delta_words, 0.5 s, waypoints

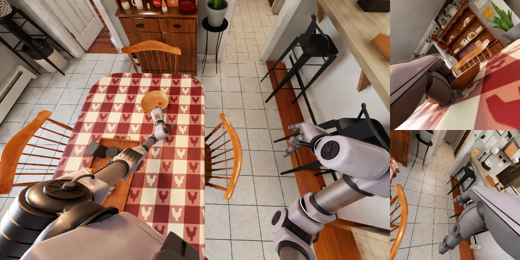R 357 465 154, 0 100 0, 50 0 87, 96, tips 15 -12 123, 26 105 124, 5 106 125, -16 106 122, -40 102 103. L -267 847 522, -22 68 69, 21 73 -65, 0, tips 15 -36 123, 21 -50 123, 5 -49 123, -11 -47 122, -29 -51 109. Base. Head 30 67. Camera 1632, 0 92 39, 100 0 0

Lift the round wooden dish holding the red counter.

R right 0t500500500i500500500 L up 35 near 3 tipaway 5 tipleft 1t505467482i498518490m500508496r501505498l500503499 B500500500 E500499
